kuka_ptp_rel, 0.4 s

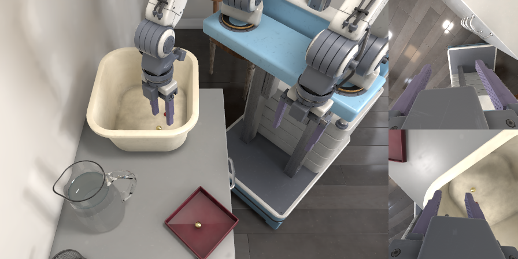R joints -12 27 108 0 43 8, 692 -96 188, 4 0 -100, 8 -100 0, 42. L joints 2 -2 137 0 44 -2, 535 193 236, 0 0 -100, 0 -100 0, 80. Torso joints 773. Camera 977 311 822, -40 -41 -82, -71 71 0

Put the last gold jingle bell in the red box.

R: PTP_REL {A1 7.28, A2 5.84, A3 7.34, A4 0.62, A5 -11.78, A6 -8.28}
